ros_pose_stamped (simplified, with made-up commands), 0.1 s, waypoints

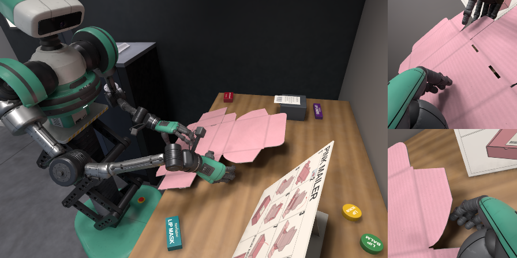R 657 -41 72, 0 87 -49, 88 -24 -42, 73, tips 15 3 124, 21 90 126, 4 91 125, -12 91 122, -27 92 108. L 443 84 4, 48 -2 -88, -88 3 -48, 96, tips 15 9 123, 21 -104 125, 4 -106 125, -13 -107 122, -28 -104 102. Base. Camera 822 -647 649, -32 76 -57, 94 33 -9
right_pose: {position: {x: 0.6573, y: -0.0406, z: 0.0720}, orientation: {x: -0.744, y: -0.438, z: -0.258, w: 0.434}}
right_gripper: {position: 0.0726}
right_thumb: {thumb_x: 0.0150, thumb_y: 0.0029, thumb_z: 0.1245}
right_index: {index_x: 0.0213, index_y: 0.0900, index_z: 0.1257}
right_middle: {middle_x: 0.0037, middle_y: 0.0909, middle_z: 0.1252}
right_ring: {ring_x: -0.0124, ring_y: 0.0910, ring_z: 0.1219}
right_little: {little_x: -0.0275, little_y: 0.0925, little_z: 0.1080}
left_pose: {position: {x: 0.4431, y: 0.0842, z: 0.0043}, orientation: {x: -0.673, y: 0.696, z: -0.181, w: 0.172}}
left_gripper: {position: 0.0960}
left_thumb: {thumb_x: 0.0154, thumb_y: 0.0092, thumb_z: 0.1229}
left_index: {index_x: 0.0209, index_y: -0.1044, index_z: 0.1247}
left_middle: {middle_x: 0.0037, middle_y: -0.1063, middle_z: 0.1250}
left_ring: {ring_x: -0.0127, ring_y: -0.1068, ring_z: 0.1221}
left_little: {little_x: -0.0282, little_y: -0.1043, little_z: 0.1023}
base: {forward: 0.0000, left: 0.0000, turn_left: 0.000}

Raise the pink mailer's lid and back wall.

right_pose: {position: {x: 0.6581, y: -0.0169, z: 0.0722}, orientation: {x: -0.742, y: -0.435, z: -0.263, w: 0.436}}
right_gripper: {position: 0.0729}
right_thumb: {thumb_x: 0.0152, thumb_y: 0.0026, thumb_z: 0.1244}
right_index: {index_x: 0.0212, index_y: 0.0902, index_z: 0.1257}
right_middle: {middle_x: 0.0037, middle_y: 0.0910, middle_z: 0.1252}
right_ring: {ring_x: -0.0124, ring_y: 0.0912, ring_z: 0.1219}
right_little: {little_x: -0.0275, little_y: 0.0925, little_z: 0.1083}
left_pose: {position: {x: 0.4437, y: 0.0837, z: 0.0031}, orientation: {x: -0.674, y: 0.696, z: -0.178, w: 0.171}}
left_thumb: {thumb_x: 0.0154, thumb_y: 0.0083, thumb_z: 0.1228}
left_index: {index_x: 0.0210, index_y: -0.1048, index_z: 0.1243}
left_middle: {middle_x: 0.0038, middle_y: -0.1063, middle_z: 0.1249}
left_little: {little_x: -0.0282, little_y: -0.1044, little_z: 0.1024}
base: {forward: -0.0001, left: 0.0000, turn_left: 0.000}
